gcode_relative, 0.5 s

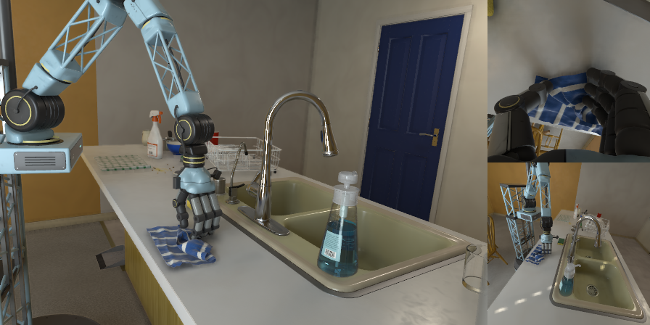R 519 -369 939, 1 -1 -100, 46 -89 1, 59, tips 0 -42 175, 30 40 178, 0 40 178, -30 40 178. Camera 341 -1307 1332, 32 93 -21, 95 -31 5

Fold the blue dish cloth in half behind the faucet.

G91 G1 X-33.1 Y-10.7 Z-1.0 A0.0 B0.1 C-7.5 S60.9
M100 (thumb) 0.0 -1.1 0.9
